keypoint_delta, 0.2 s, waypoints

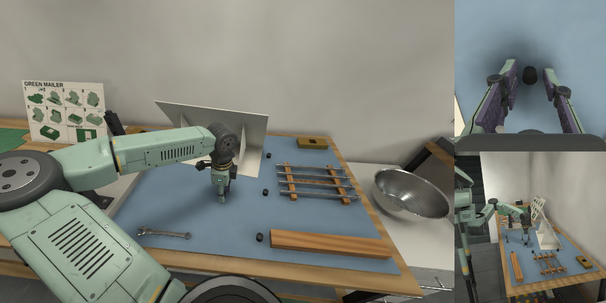R -16 522 373, 0 100 0, -19 0 -98, 36. Base. Camera 556, 0 66 75, 100 0 0

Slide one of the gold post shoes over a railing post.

R500485500500500500500500500 B500500500
